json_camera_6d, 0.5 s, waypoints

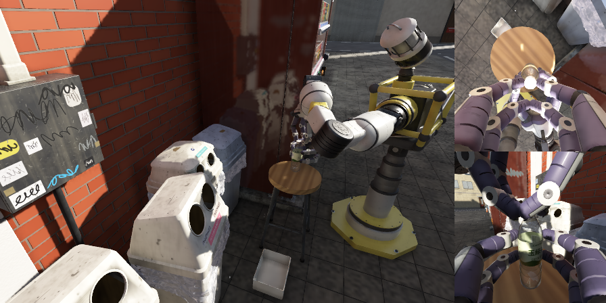R 439 15 1508, -82 32 -48, -58 -39 72, 52, tips 30 -38 234, 29 39 234, -29 38 233, -29 -37 234. L 457 -70 1469, 1 88 48, -37 -45 82, 24, tips 29 25 234, 29 -25 233, -29 -10 230, -29 9 230. Camera 1440, -1 -87 -48
{"right": {"position": [0.439, 0.015, 1.508], "rotation": [-0.037, -0.863, -0.503, -0.577, -0.393, 0.716], "gripper": 0.052, "thumb": [0.030, -0.038, 0.234], "index": [0.029, 0.039, 0.234], "middle": [-0.029, 0.038, 0.233], "ring": [-0.029, -0.037, 0.234]}, "left": {"position": [0.457, -0.070, 1.469], "rotation": [-0.930, 0.186, -0.319, -0.369, -0.446, 0.815], "gripper": 0.024, "thumb": [0.029, 0.025, 0.234], "index": [0.029, -0.025, 0.233], "middle": [-0.029, -0.010, 0.230], "ring": [-0.029, 0.009, 0.230]}}

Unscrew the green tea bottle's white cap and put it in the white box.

{"right": {"position": [0.438, 0.015, 1.509], "rotation": [-0.036, -0.864, -0.503, -0.581, -0.391, 0.713], "gripper": 0.038, "thumb": [0.029, -0.021, 0.228], "index": [0.029, 0.017, 0.227], "middle": [-0.029, 0.016, 0.228], "ring": [-0.029, -0.015, 0.226]}, "left": {"position": [0.440, -0.079, 1.482], "rotation": [-0.354, 0.459, -0.815, -0.935, -0.163, 0.314], "gripper": 0.010, "thumb": [0.029, 0.003, 0.225], "index": [0.029, 0.008, 0.219], "middle": [-0.029, 0.010, 0.220], "ring": [-0.029, -0.012, 0.219]}}
